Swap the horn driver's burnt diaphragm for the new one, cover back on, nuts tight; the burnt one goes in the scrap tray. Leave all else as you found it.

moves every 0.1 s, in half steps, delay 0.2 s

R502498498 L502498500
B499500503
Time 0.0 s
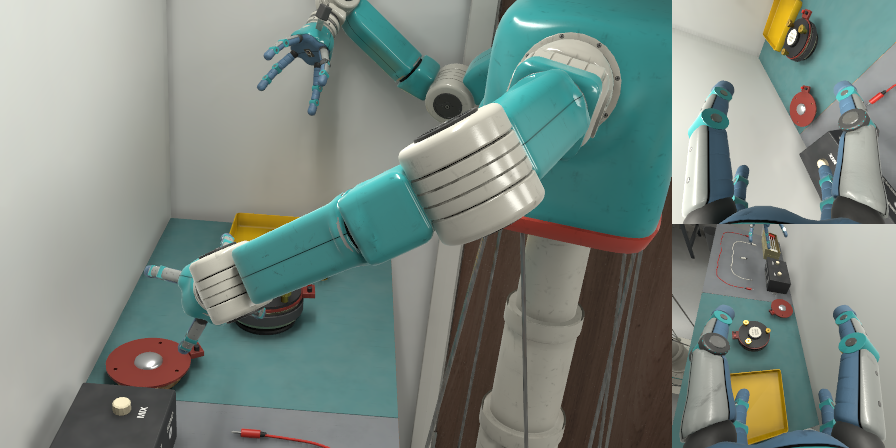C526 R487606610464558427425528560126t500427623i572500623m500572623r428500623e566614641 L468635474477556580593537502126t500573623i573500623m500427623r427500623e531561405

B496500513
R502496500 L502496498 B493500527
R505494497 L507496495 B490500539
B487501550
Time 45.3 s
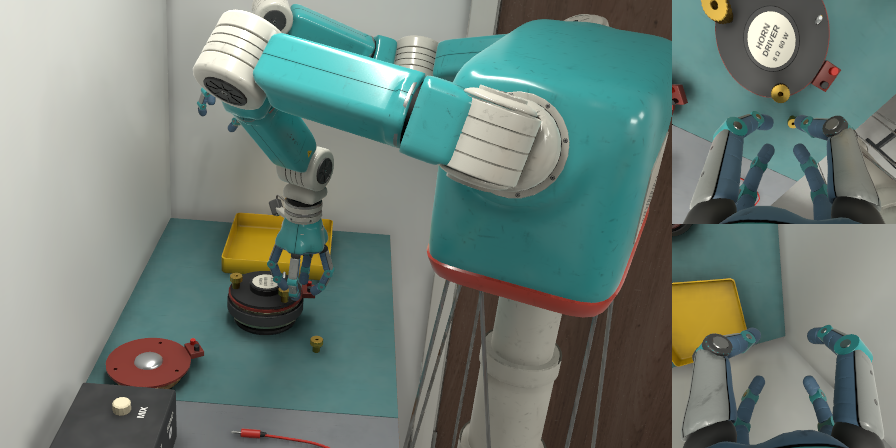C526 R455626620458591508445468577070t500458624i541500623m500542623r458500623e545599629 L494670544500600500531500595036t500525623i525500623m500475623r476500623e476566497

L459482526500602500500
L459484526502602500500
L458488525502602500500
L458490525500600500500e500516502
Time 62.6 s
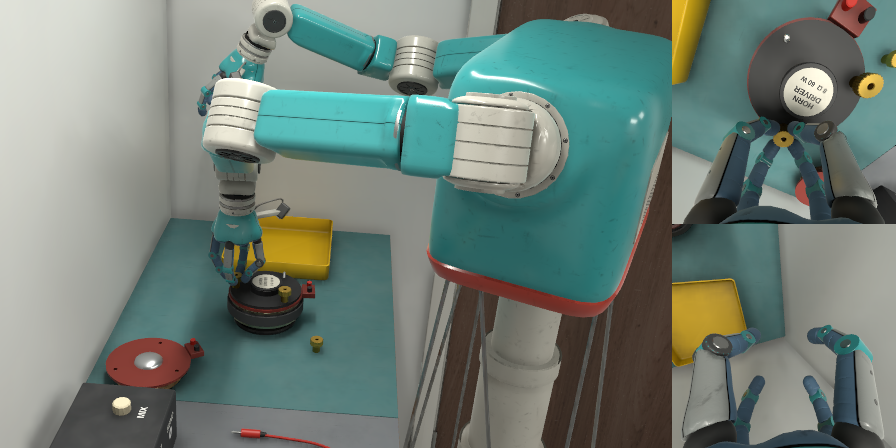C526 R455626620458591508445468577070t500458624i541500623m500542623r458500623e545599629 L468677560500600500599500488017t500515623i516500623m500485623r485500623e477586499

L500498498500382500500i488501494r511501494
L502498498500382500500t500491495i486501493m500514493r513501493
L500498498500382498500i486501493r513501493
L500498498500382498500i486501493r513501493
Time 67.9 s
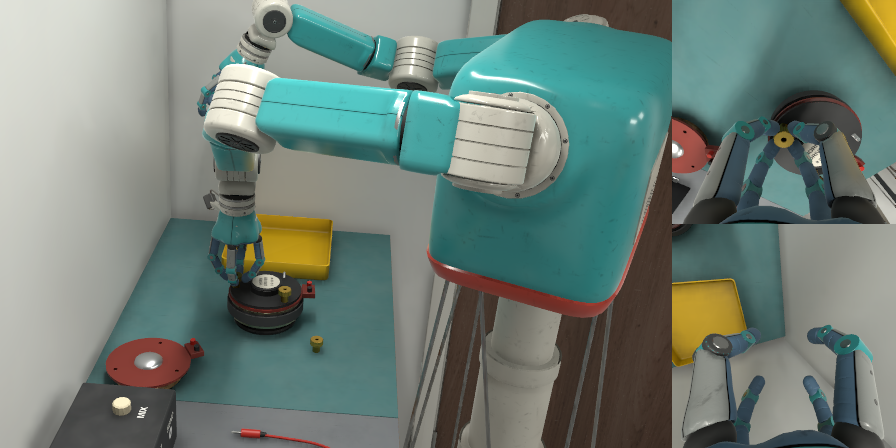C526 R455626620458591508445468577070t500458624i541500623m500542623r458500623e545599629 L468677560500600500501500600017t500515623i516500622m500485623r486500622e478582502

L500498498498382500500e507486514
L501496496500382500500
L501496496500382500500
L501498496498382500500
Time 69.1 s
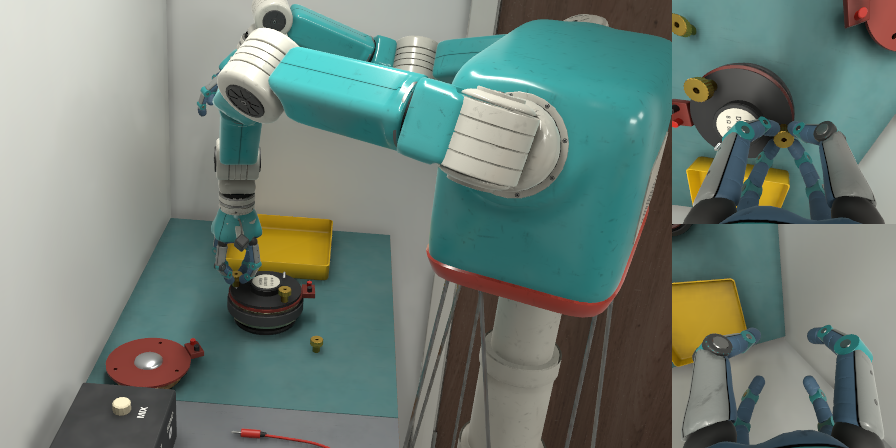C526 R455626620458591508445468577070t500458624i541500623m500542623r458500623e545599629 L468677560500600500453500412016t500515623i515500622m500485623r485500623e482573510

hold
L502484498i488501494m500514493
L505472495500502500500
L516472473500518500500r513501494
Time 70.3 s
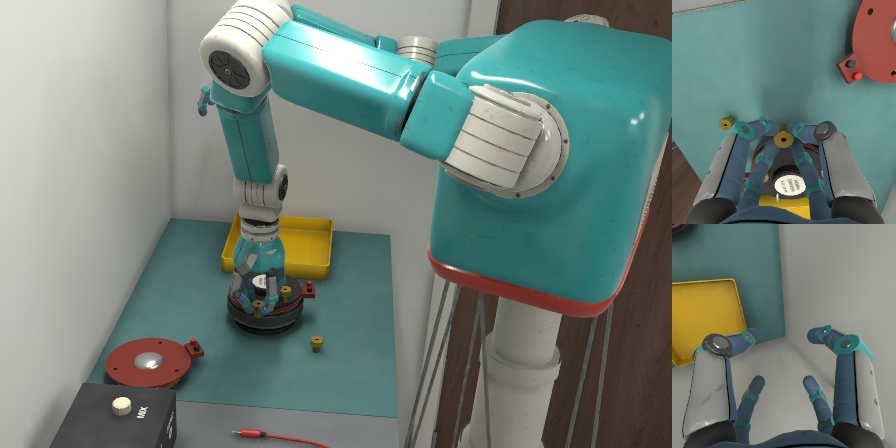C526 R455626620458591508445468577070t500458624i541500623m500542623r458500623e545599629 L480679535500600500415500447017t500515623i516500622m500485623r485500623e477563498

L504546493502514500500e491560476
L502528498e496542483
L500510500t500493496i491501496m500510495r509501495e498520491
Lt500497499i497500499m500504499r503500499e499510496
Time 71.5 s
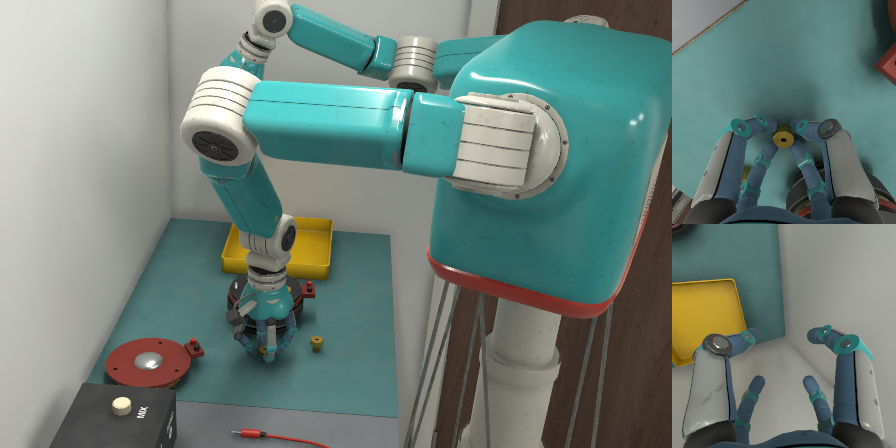C526 R455626620458591508445468577070t500458624i541500623m500542623r458500623e545599629 L483694530500600500404500473025t500519623i520500623m500481623r482500623e472581489

L502492500500516500500
L502486498500534500500m500499500r499500500
L500480498500556500500i501500500
L500474498500574502500
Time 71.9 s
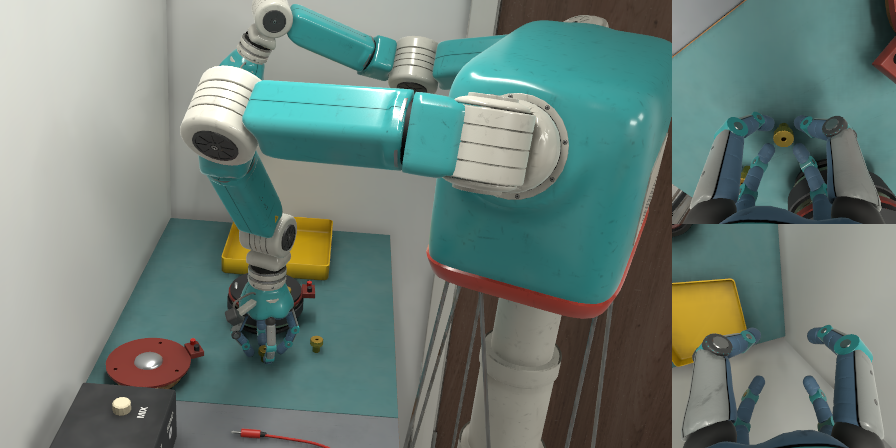C526 R455626620458591508445468577070t500458624i541500623m500542623r458500623e545599629 L483693530500600500403500478035t500524623i524500623m500476623r476500624e472581490

L502468498500592502500e496484489
L502464500500604500500e494480489
Re500500500 L504464501502608498500e500470500
L503466503502610500500
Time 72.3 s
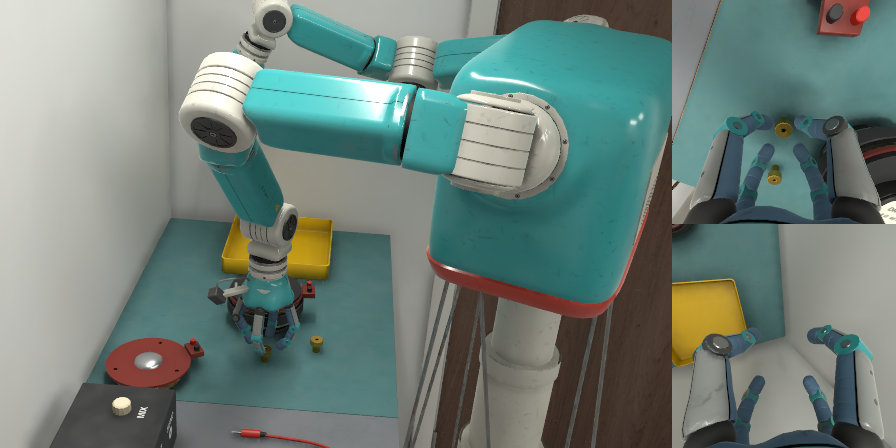C526 R455626621458591508445468577070t500458624i541500623m500542623r458500623e545599629 L483688530499600500405500531036t500525623i524500623m500475623r476500623e472576489

L503466507500610500500
L504464509500610500500
L506466510500608500500
L506468511502610500500e506472510
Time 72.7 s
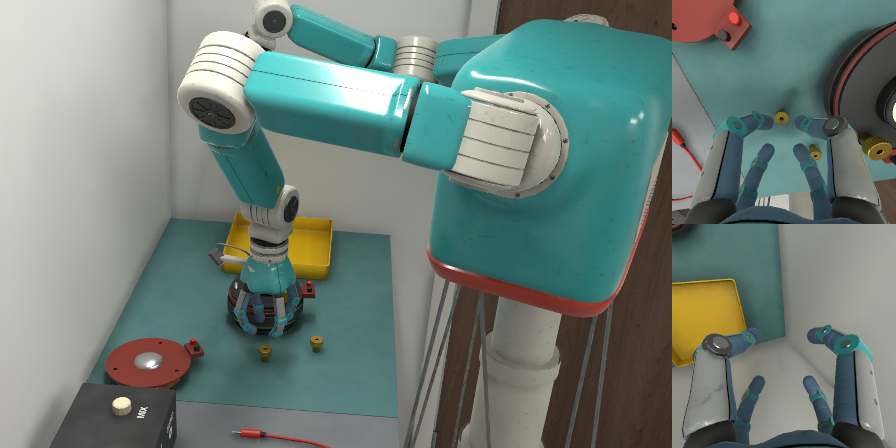C526 R455626620458591508445468577070t500458624i541500623m500542623r458500623e545599629 L483682530500600500450500587036t500525623i525500623m500475623r476500623e472570489

L505470515502610500500e506476510
L506470518500610502500
L508472520500610500500
L509474524500610500500
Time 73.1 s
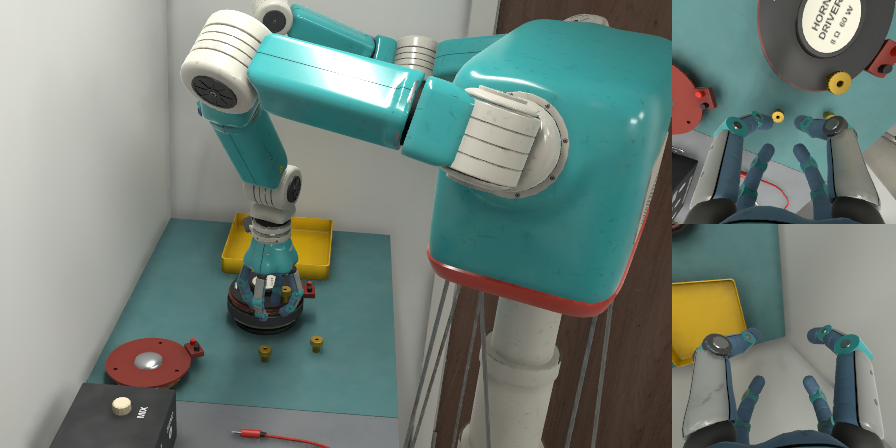C526 R455626620458591508445468577070t500458624i541500623m500542623r458500623e545599629 L484674534500600500540500592036t500525623i525500623m500475623r476500623e473564490

L509478524500610500500
L510480527502610500500e505498513
L510484529502608500500e506500518
L510486529500608500500
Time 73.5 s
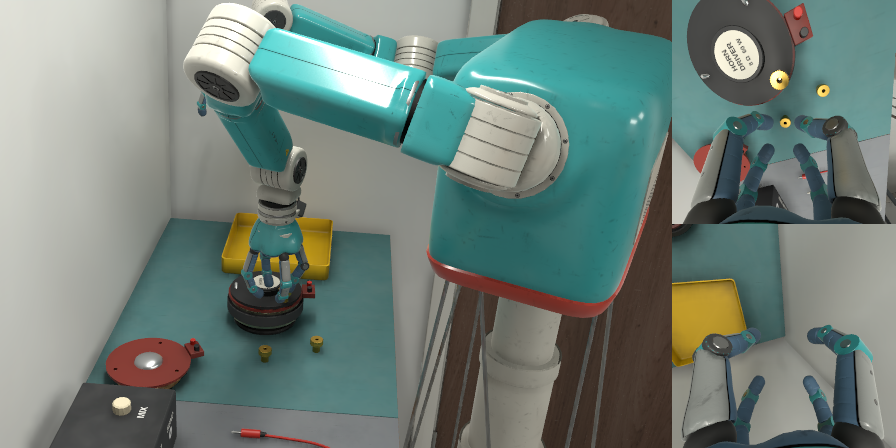C526 R455626620458591508445468577070t500458624i541500623m500542623r458500623e545599629 L486669539500600500595500531036t500525623i525500623m500475623r476500623e474563491

L510490529500610500500
L510494531500610500500
L510498531502604500500
L510502527502598500500e506512518
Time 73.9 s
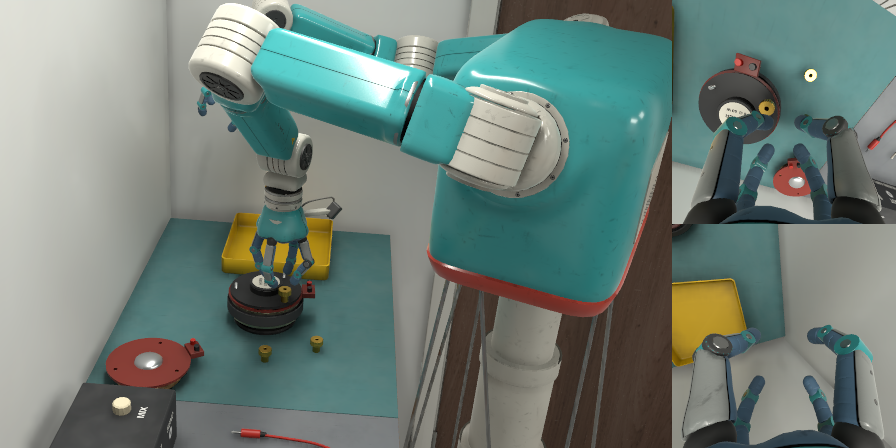C526 R455626620458591508445468577070t500458624i541500623m500542623r458500623e545599629 L487667545500600500592500460036t500525623i525500623m500475623r476500623e475564495

L509508516500584500500
L503510507500564500500
L502510500500542500500
L500504498502522500500
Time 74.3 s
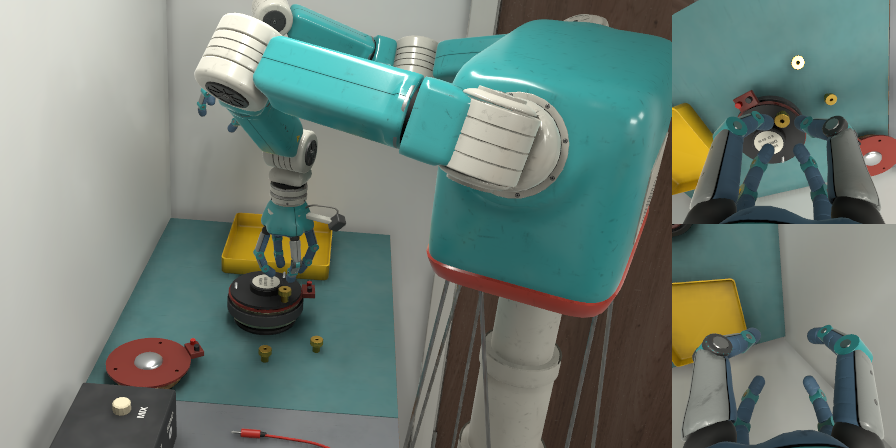C526 R455626620458591508445468577070t500458624i541500623m500542623r458500623e545599629 L489668551500600500532500405036t500525623i525500623m500475623r476500623e476567498

L502500498502510500500
hold
hold
hold
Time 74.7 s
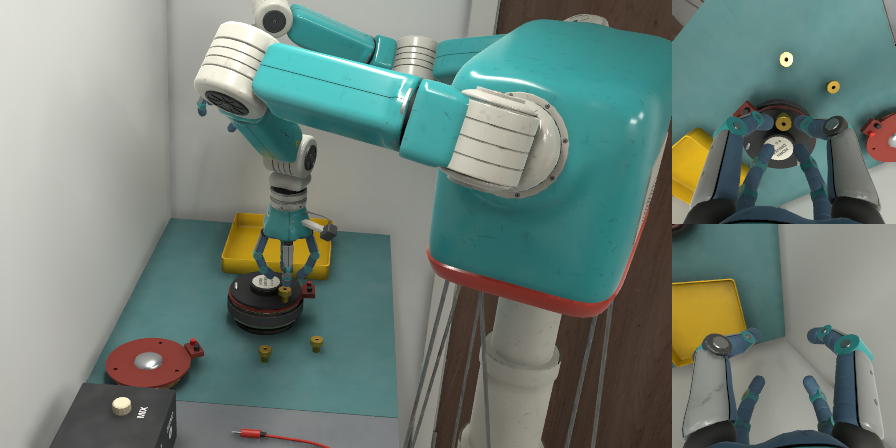C526 R455626620458591508445468577070t500458624i541500623m500542623r458500623e545599629 L489669551500600500511500401036t500525623i525500623m500475623r476500623e476569498

hold
L502506500t500498499i497500499m500503499r502500499
L502516500t500493498i491500497m500510497r509500497
L502522498t500498499i497500499m500504499r503500499
L502524498t500494498i491500497m500509497r509500497
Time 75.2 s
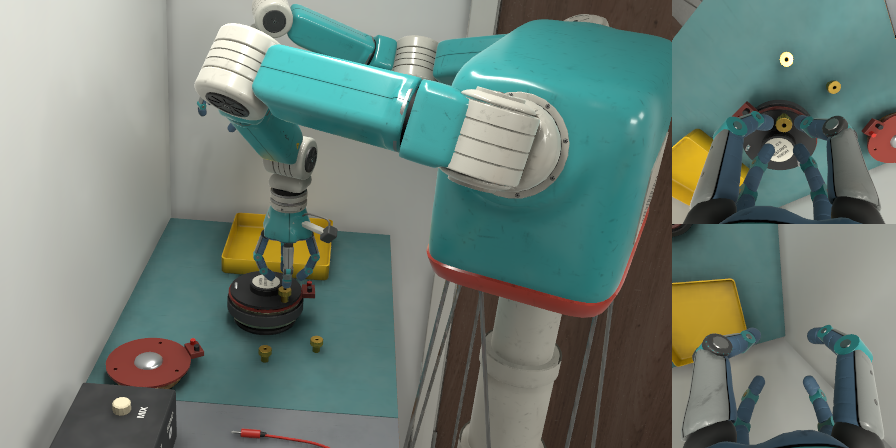C526 R455626620458591508445468577070t500458624i541500623m500542623r458500623e545599629 L489671551500600500511500401034t500524623i524500623m500476623r476500623e476570498

L502522500t500500501i500500501m500501500r500500501
L502518500t500495499i493500498m500507498r506500498
L500510498t500503501i505500502m500495502r495500502
L500506498t500503501r495500502
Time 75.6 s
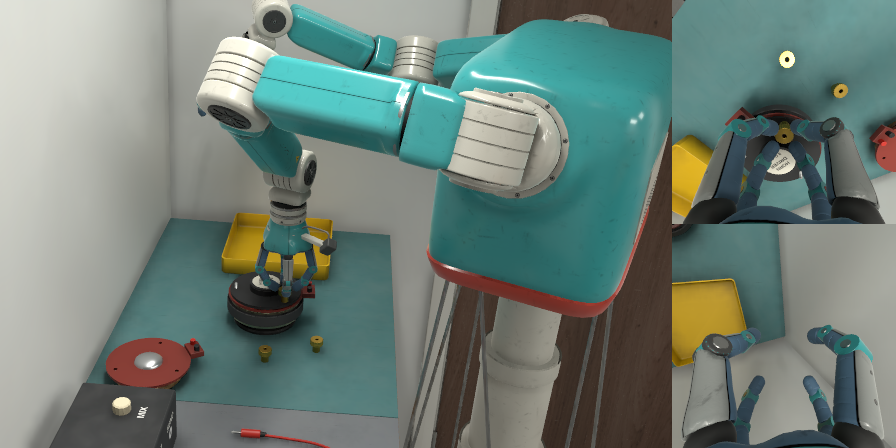C526 R455626620458591508445468577070t500458624i541500623m500542623r458500623e545599629 L489676551500600500511500401022t500519622i517500621m500483621r483500621e476574499

Li506500502m500493502
L502498498t500497501i498500501m500501501r501500501
Lm500504501r504500501
Lt500495500r505500500
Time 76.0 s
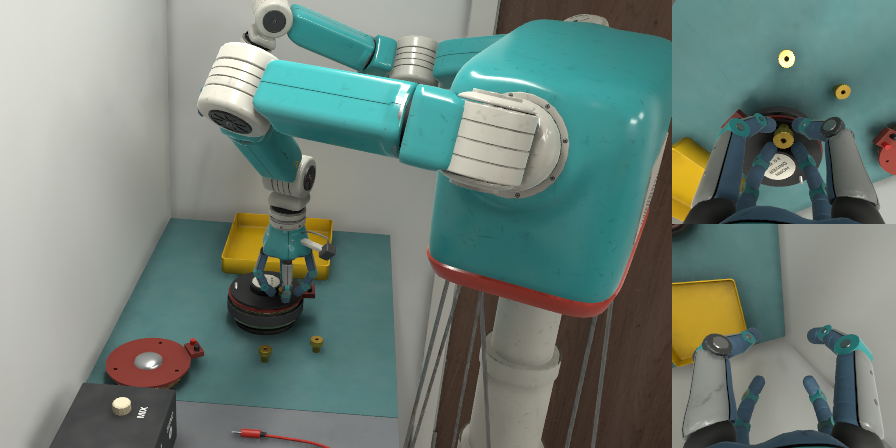C526 R455626620458591508445468577070t500458624i541500623m500542623r458500623e545599629 L489678551500600500511500401029t500521623i521500623m500479623r479500623e476576500

Lt500495500i495500500m500505500r505500500
Lt500495500i495500500m500506500r506500500
Lt500495500i495500500m500502499r506500500
Lt500497498i496500498m500506497r505500498
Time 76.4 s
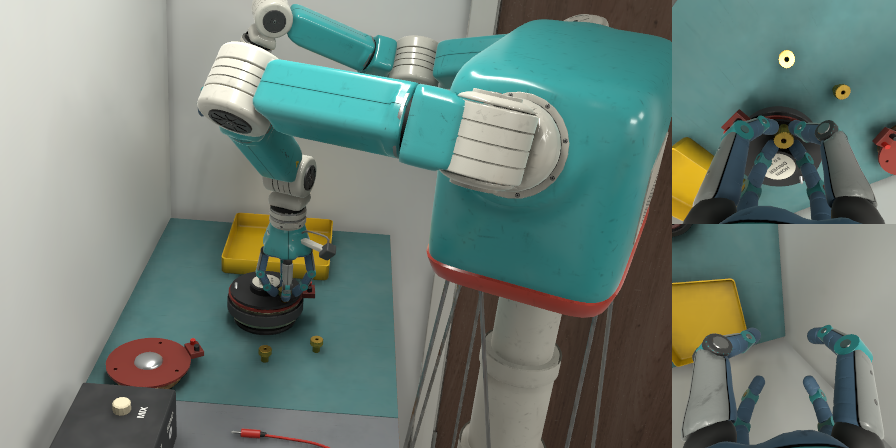C526 R455626620458591508445468577070t500458624i541500623m500542623r458500623e545599629 L489678551500600500511500401020t500516623i517500623m500482624r483500624e476575500

Lt500492495i489500494m500513493r512500493
Lt500488492i482500489m500521488r519500488
Lt500486493i480500489m500522488r520500488
Lt500487493i481500489
hold
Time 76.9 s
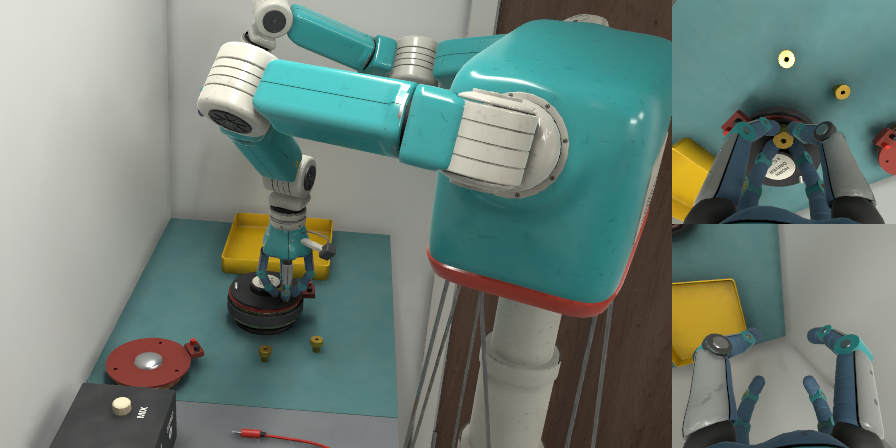C526 R455626620458591508445468577070t500458624i541500623m500542623r458500623e545599629 L489678551500600500511500401017t500514623i515500623m500484623r485500623e476576500

Lt500488493
hold
hold
hold
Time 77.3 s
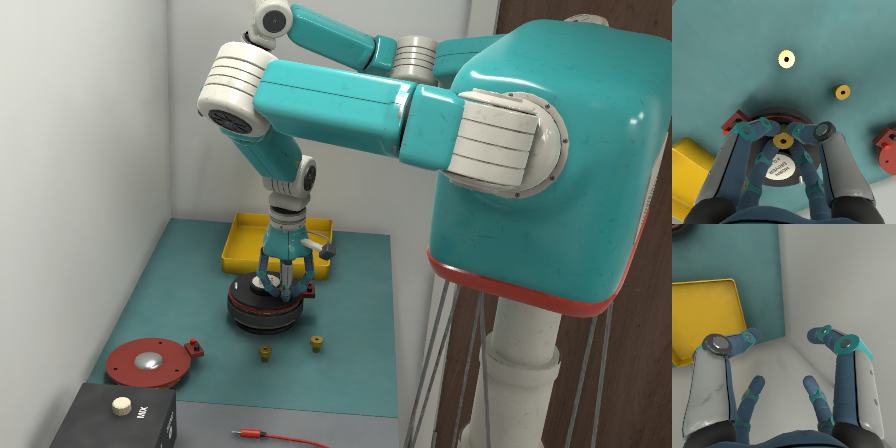C526 R455626620458591508445468577070t500458624i541500623m500542623r458500623e545599629 L489678551500600500511500401016t500514623i515500623m500484623r485500623e476576500

hold
L502494500
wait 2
L502494500500450500500
L502494500498400500500e503492507
L502494498498386500500
L502494498500384500500
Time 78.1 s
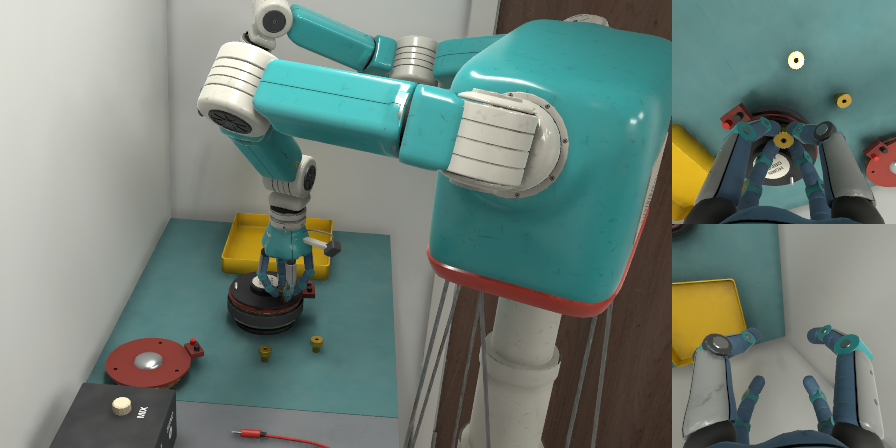C526 R455626620458591508445468577070t500458624i541500623m500542623r458500623e545599629 L489678551500600500536500407016t500514623i515500623m500485623r485500623e476576500

L502494498500382500500
L502494498498382500500
L502494498498384500500e505488507
L502494498500384500500
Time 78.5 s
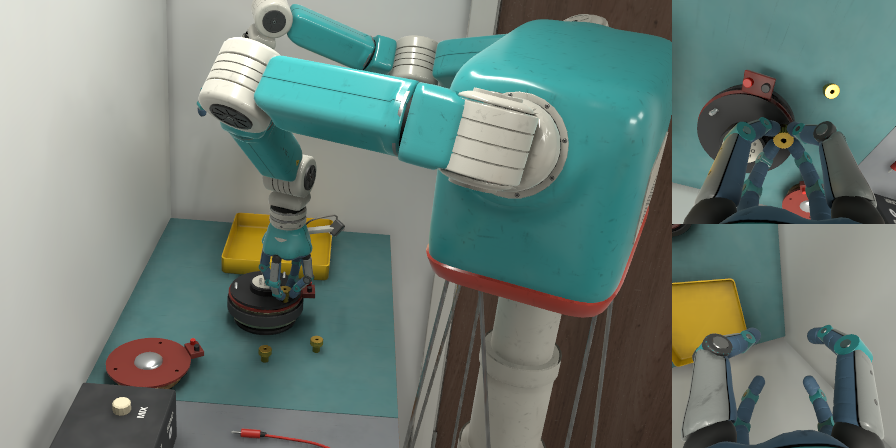C526 R455626620458591508445468577070t500458624i541500623m500542623r458500623e545599629 L489678551500600500595500470016t500514623i515500623m500485623r485500623e477574501

L502494498500382502500
L503496497498382500500
L503496497500382500500m500519489
L503494497500382500500e505486507
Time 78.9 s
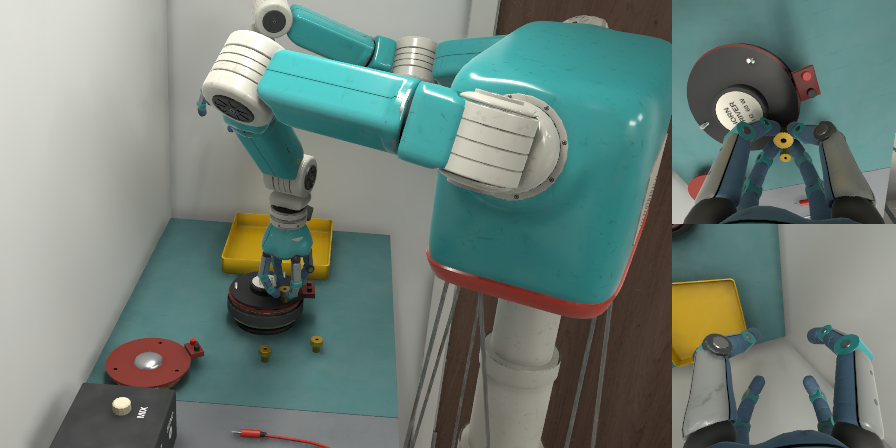C526 R455626620458591508445468577070t500458624i541500623m500542623r458500623e545599629 L489678552500600500584500555016t500514623i515500623m500485623r485500623e478573502

L503494497498382500500
L503496497498382500500
L503496497500382500500
L503496497500382500500
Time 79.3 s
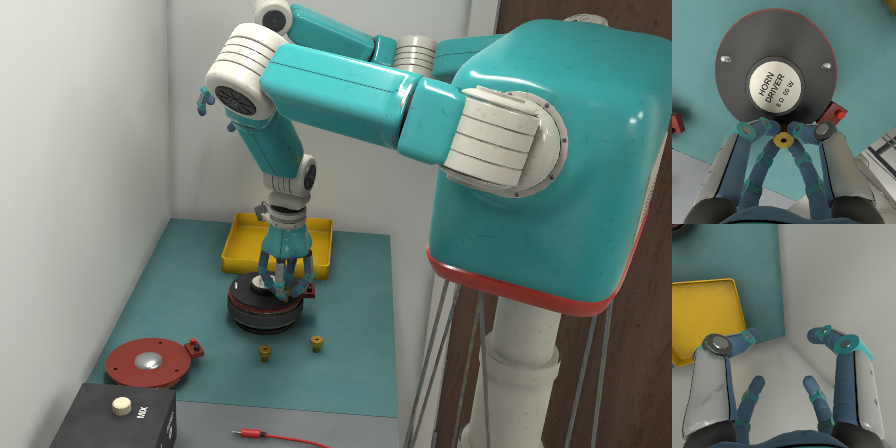C526 R455626621458591508445468577070t500458624i541500623m500542623r458500623e545599629 L489678552500600500520500598016t500514623i515500623m500485623r485500623e479571504

L503496497498384500500e511486517
L505496497498382500500
L505496497500382500500
L505496497500382500500
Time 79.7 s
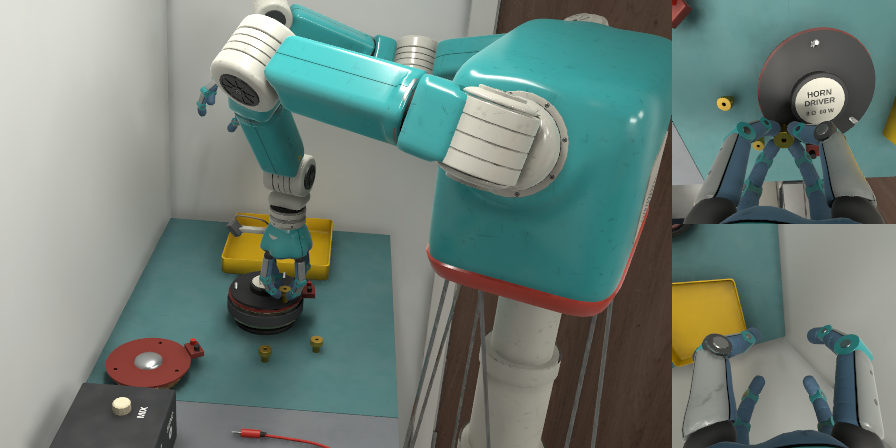C526 R455626620458591508445468577070t500458624i541500623m500542623r458500623e545599629 L489678552500600500428500569016t500514623i515500623m500485623r485500623e480569506

L505496497498382500500
L505496497498382500500
L505496497500384500500
L505496497500390500500t500490495i486500492m500514493r515500492
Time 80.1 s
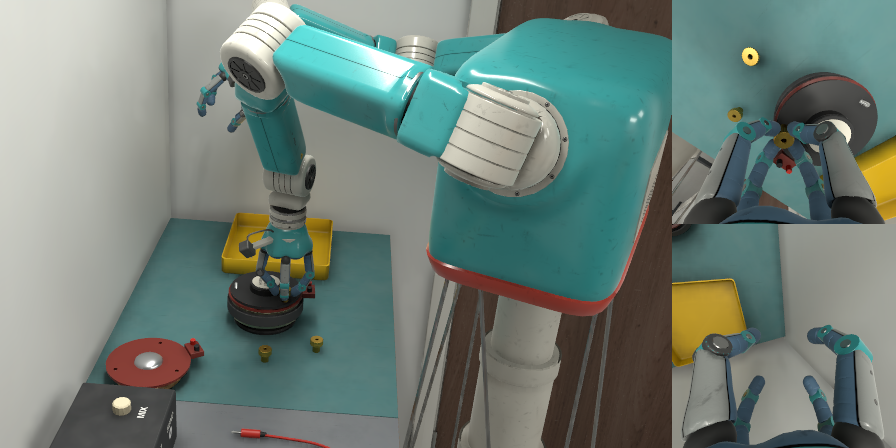C526 R455626620459591508445468577070t500458624i541500623m500542623r458500623e545599629 L489678552500600500400500498016t500514623i514500623m500485623r485500623e483565510

L503496497500432500500t500497499i495500498m500505498r505500498
L503496497500486500500t500501500i501500500m500499500r499500500
L504494499500548500500t500502500i502500500m500498500r498500500
L502494498500594500500t500503500i503500500m500497500r497500500
